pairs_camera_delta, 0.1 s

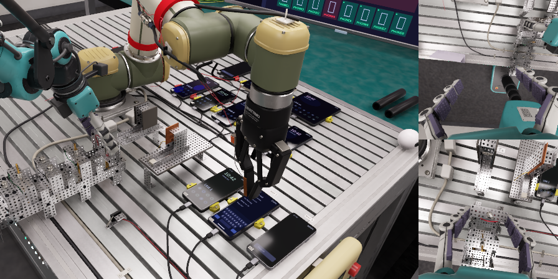R -247 -2 899, 17 63 76, 69 47 -55, 79. L -469 -177 800, -7 81 59, 88 33 -34, 116. Camera 662, 7 -80 -59

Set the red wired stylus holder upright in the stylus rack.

R: position x=-1 y=+12 z=+8 rotation rx=-0.1 ry=-0.1 rz=+0.1 grip=-10 | L: position x=+0 y=+0 z=+0
